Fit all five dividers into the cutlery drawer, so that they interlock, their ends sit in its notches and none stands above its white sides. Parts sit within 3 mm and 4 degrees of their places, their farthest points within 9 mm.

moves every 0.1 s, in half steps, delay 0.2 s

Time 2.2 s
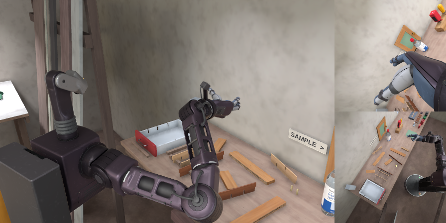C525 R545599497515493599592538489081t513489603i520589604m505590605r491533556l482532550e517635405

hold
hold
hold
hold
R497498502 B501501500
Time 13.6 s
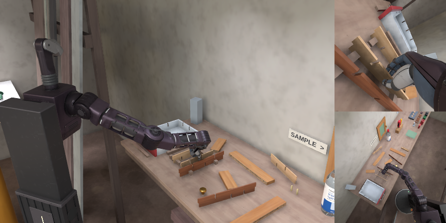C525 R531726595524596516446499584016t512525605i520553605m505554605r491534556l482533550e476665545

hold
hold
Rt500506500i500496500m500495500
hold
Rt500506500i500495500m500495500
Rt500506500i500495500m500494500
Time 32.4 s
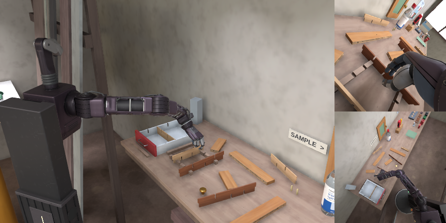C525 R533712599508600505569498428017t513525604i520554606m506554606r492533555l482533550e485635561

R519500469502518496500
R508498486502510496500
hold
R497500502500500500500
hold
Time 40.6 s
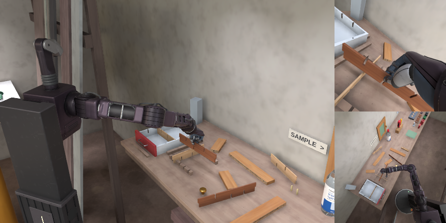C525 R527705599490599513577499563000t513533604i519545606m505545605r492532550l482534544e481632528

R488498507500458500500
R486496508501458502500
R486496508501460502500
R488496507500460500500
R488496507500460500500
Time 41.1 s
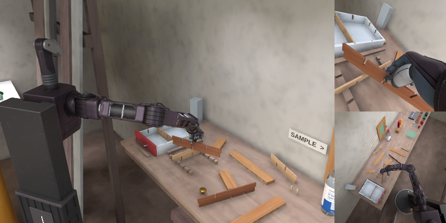C525 R525705601486599509550500586000t513533604i519545606m505545605r492532550l482534544e482632531

R488496507500460500500
R490496506500466500500
R491496505500472500500e508500526
R495498503500484500500e505498518
hold
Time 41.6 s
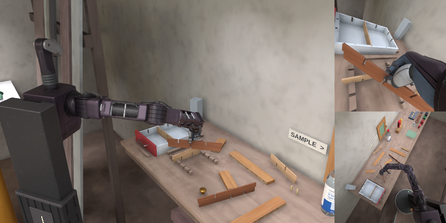C525 R522704602483598504519500598000t513533604i519545606m505545605r492532550l482534544e483633537

R497498499
hold
hold
B499499503
B498497511
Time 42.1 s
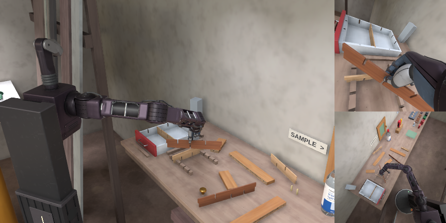C525 R522704602483598503512499599000t513533604i519545606m505545605r492532550l482534544e484633539

B495493523
B493489536
B491485548
B489482558
B488479567
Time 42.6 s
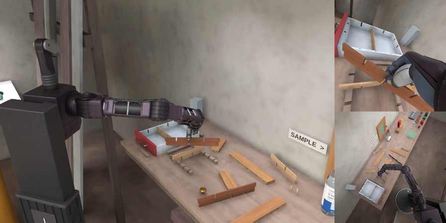C525 R520704611483598501505499600000t513533604i519545606m505545605r492532550l482534544e486633543

B487477572
B486475577
B485475579
B486475581
B486476578
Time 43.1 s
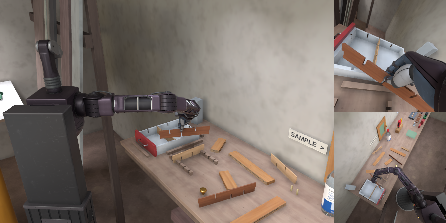C525 R510704638483598497479500598000t513533604i519545606m505545605r492532550l482534544e494633563

B487476575
B487478571
B489481562
B490484553
B492487542
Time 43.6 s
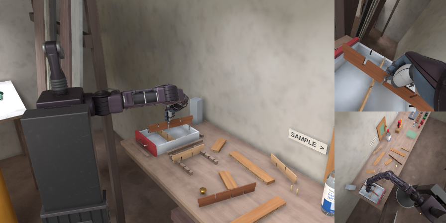C525 R491704664484598492453500589000t513533604i519545606m505545605r492532550l482534544e496633588

B494490530
B497494517
hold
hold
hold
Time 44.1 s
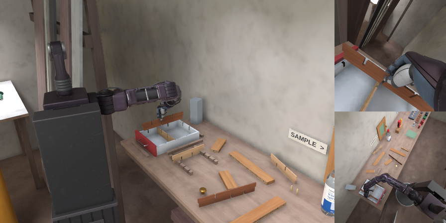C525 R482704673485598491443499582000t513533604i519545606m505545605r492532550l482534544e495633600

hold
hold
hold
hold
hold
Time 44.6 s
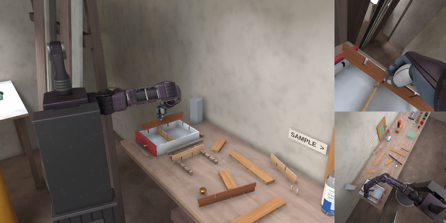C525 R482704673485598491444500583000t513533604i519545606m505545605r492532550l482534544e495633600

R501508493
R503516489
R503524489
R501524493
R498518497
hold
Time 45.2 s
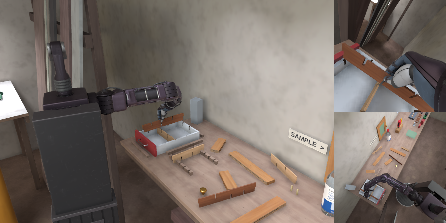C525 R482707672485598491444499583000t513533604i519545606m505545605r492532550l482534544e495633600

hold
hold
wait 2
R496496500
hold
hold
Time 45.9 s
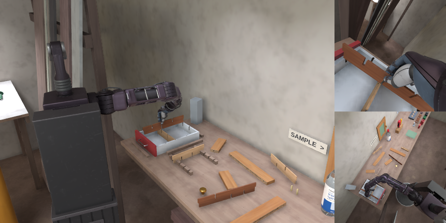C525 R482710672485598491444500583000t513533604i519545606m505545605r492532550l482534544e494634601

hold
R497504499502500499500
R497508499
R497510499
R497506499
R497506499
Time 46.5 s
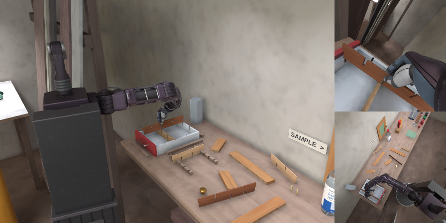C525 R482710672486599491444499583000t513533604i519545606m505545605r492532550l482534544e494634601

R499506498
R499506498
R497506499
R496508500
R496510500
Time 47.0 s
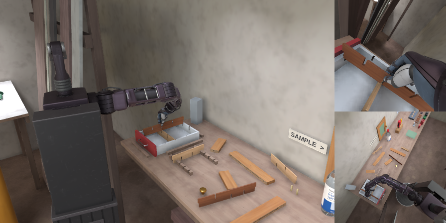C525 R482713672486599491444499583000t513533604i519545606m505545605r492532550l482534544e494635602

hold
hold
hold
R497504499501498502500
R498510501
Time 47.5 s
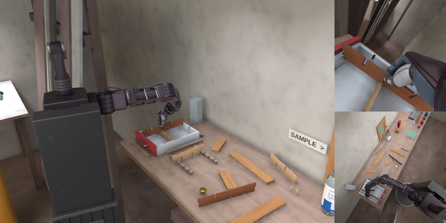C525 R482715672486599491444499583000t513533604i519545606m505544605r492532550l482534544e493636603

R498514501e494520506
R498510501501500502500
R498506497
hold
hold
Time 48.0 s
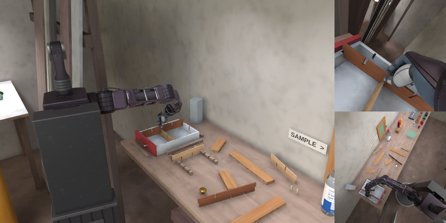C525 R482717673484598491443498582000t513533604i519545606m505544605r492532550l482534544e492639604

hold
R499500498
R499502498501500502500
R499504498
R496506498503498501500
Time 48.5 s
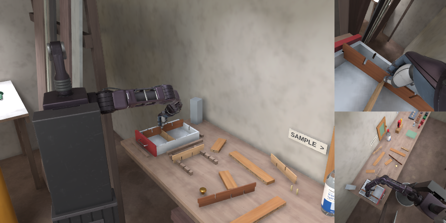C525 R482717673484598492443498582000t513533604i519545606m505544605r492532550l482534544e492639604

R496508498505498501500
R498508497508500502500
hold
hold
hold
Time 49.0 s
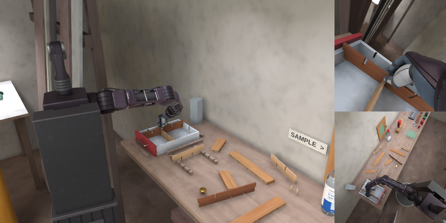C525 R482719673482598495442494581000t513533604i519545606m505544605r492532550l482534544e492640604

Rt503523489i498487494m499489493
Rt501508497i499495498m500496498
Rt500499500i500501500m500501500
Rt500497500i500503500m498503500
Rt500496500i500505500m499505500
Rt500493500i500509500m500508500r500500502l500500502
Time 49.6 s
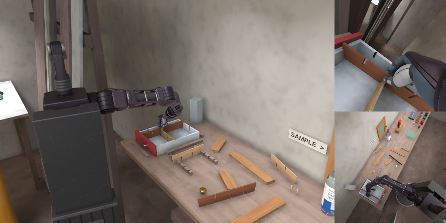C525 R482719672482598496443493582002t513532604i519546606m506545605r492532550l482534544e492641604

Ri501506500m500506500r500501504l500499503
Rt499497500l500499502
R496496498l500500501
R496486498501502493500r500500501l500500501
R496476498498504485500r500500501
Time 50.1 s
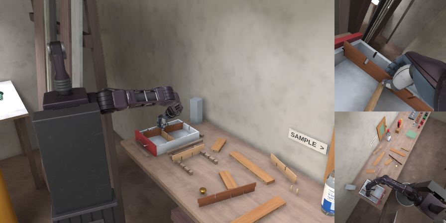C525 R482719672482598496443493582017t513525604i519554606m505553605r492533553l482533547e492641604

R499472494497504479500r500501502l500499503
R502476487495506475500
R503486485496506477500
R502498487497504483500
R501510493
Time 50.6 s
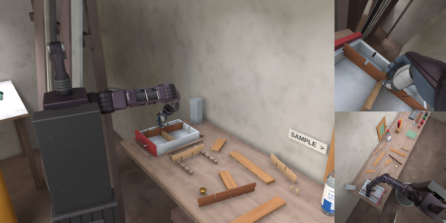C525 R482715671495600494445502583017t512525604i520554606m505553605r492534555l482533549e495636600

R499516498
R497520499
R497520499
R497518499i500500499
R497516499
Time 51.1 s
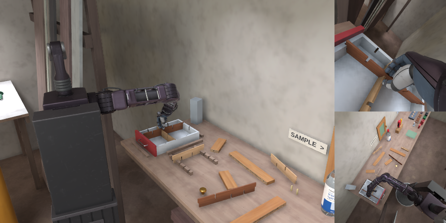C525 R483717670502600493447507584017t512525604i520554606m505553605r492534555l482532550e495635599

R497510499
hold
R500506496499500498500i500500501m500502502
Rm500503502
Ri501501501m500503503
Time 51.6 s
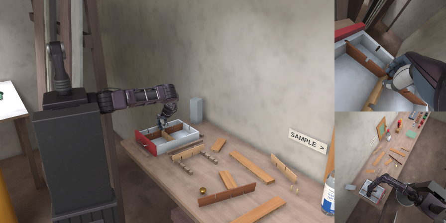C525 R483720670502600494447506584015t512525604i520553605m505552604r492534555l482532550e495637601

Rm500503503
R501498497m501504503
R501484497
R499466498
R497448499m500501500
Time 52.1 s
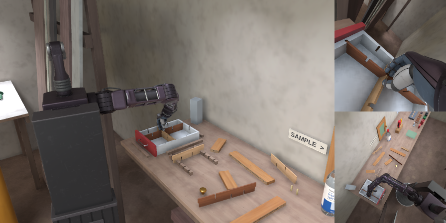C525 R483719670503600494447507584017t512525604i520554606m505553606r492534555l482532550e495636600

R496446498m499498499
R496456498
R497472499i499500500m500498499
hold
R497496499
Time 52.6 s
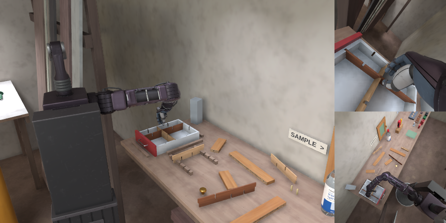C525 R483709670503600493447507584017t512525604i520554606m505554606r492534555l482532550e497633596

hold
hold
B500500499
B497495494
B490487484
B483476472
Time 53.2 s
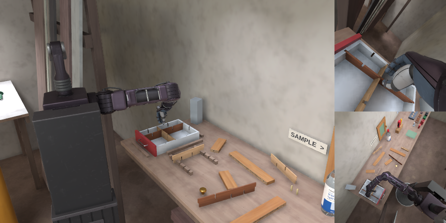C525 R483708669503600493447507584017t512525604i519554606m506553605r492534555l482532550e498633595

B476468461
B470460451
B465455444
B461451438
B459448435
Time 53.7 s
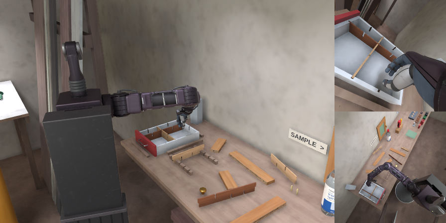C525 R518708650502600493458507591017t512525604i519554606m506553605r492534555l482532550e519633578

B458447434
B460449436
B462452439
B466456445
B471462453
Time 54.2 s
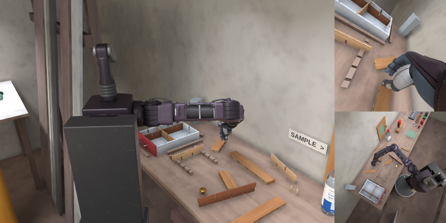C525 R573708605500600493480507598017t512525604i519554606m506553605r492534555l482532550e556633535

B478471463
B485480475
B492489487
hold
hold
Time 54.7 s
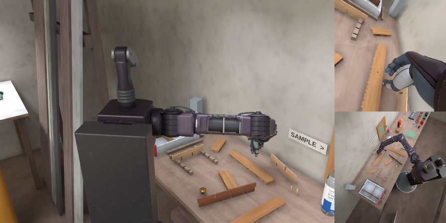C525 R600708572499600493494507600017t512525604i519554606m506553605r492534555l482532550e576632501

hold
hold
hold
hold
hold
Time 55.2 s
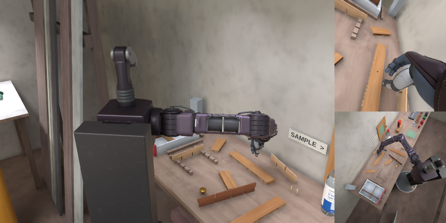C525 R600708573499600493494507600017t512525604i519554606m506553605r492534555l482532550e576633500

hold
R505500504500510500500
R515502505501522502500
R521502509502530503500
R524502509502532503500
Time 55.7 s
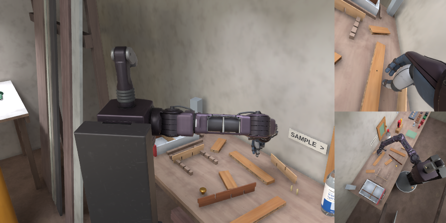C525 R601708573498600493498507600017t512525604i519554606m506553605r492534555l482532550e576633500

R525502511503534501500
R525502511503536501500
R525502511504536502500
R524502509504534502500
R524504509501534502500
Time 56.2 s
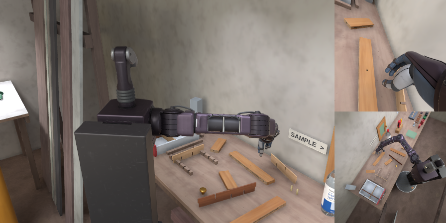C525 R608709575494600496527505596017t512525604i519554606m506553605r492534555l482532550e577633502

R524504509503534501500
R525502511503534501500
R526502508503536501500
R524502509503536501500
R524504509503536501500
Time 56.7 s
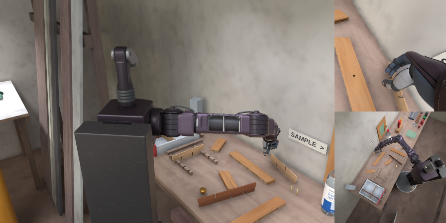C525 R615710578492600501555504584017t512525604i519554606m506553605r492534555l482532550e577635506

R524504509504536500500
R524504509504534500500
R524502509504534500500
R524502509503536501500
R524502509503536501500
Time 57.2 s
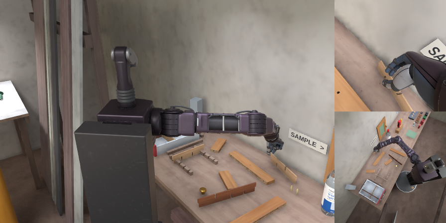C525 R621711580492599506577502564017t512525604i519554606m506553605r492534555l482532550e576636510

R524502509504534500500
R523504508503534498500
R521504509503534498500e494504538
R518502508502530499500e493504536
R514498508502524499500
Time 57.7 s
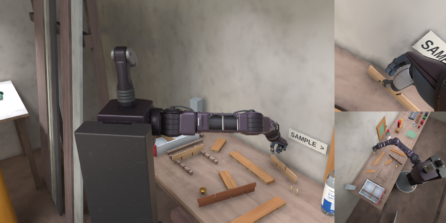C525 R628713583494599511593501537017t512525604i519554606m506553605r492534555l482532550e576638517

R506500503
R500498500502504499500
R497498499
hold
hold
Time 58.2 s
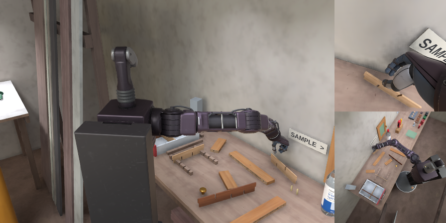C525 R631713584496599513597500524017t512525604i519554606m506553605r492534555l482532550e575639523

R498516497
R501532495
R501546495500498500500
R498548497
R496542498
